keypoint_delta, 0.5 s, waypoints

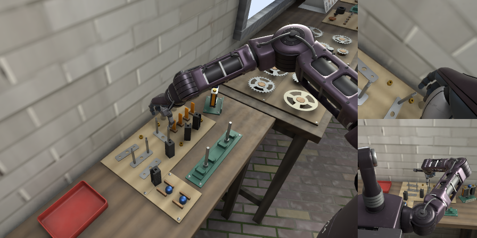R -53 567 575, 0 100 0, -72 0 69, 46, tips 12 -1 102, 12 79 103, 5 37 63, -8 34 55, -18 33 50. Base. Camera 1536, 0 70 71, 100 -1 0

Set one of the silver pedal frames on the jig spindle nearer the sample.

R503516503502500495496501501t500499500i500501500m500500500r500500500l500500500 B500500500
